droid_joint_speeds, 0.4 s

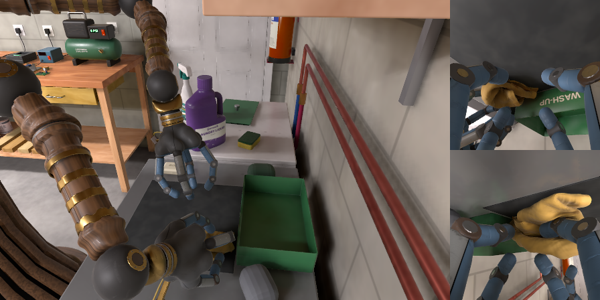R joints -31 75 115 64 146 86 15, 864 -16 62, 28 77 -57, -49 63 61, 47, tips 0 -33 179, 39 2 179, 0 33 179, -33 0 179. L joints 40 89 -114 100 73 -42 -4, 763 113 111, 32 -29 -90, -25 89 -37, 70, tips 0 45 179, 45 0 179, 0 -45 179, -45 0 179. Torso joints 434. Base. Camera 1006 -459 610, -21 82 -52, 97 25 0

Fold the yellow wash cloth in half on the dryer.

[0.02, 0.01, 0.00, 0.07, -0.01, 0.07, -0.04, 0.76, 0.000, 0.000, 0.000, -0.014, -0.005, 0.000, 0.000, 0.000, 0.000, 0.000, 0.000, 0.000, 0.00, 0.00, 0.00, 0.00, 0.00, 0.00, 0.00, 0.64, 0.000, 0.000, 0.000, 0.000, 0.000, 0.000, 0.000, 0.000, 0.000, 0.000, 0.000, 0.000, 0.000, 0.000, 0.000, 0.000]
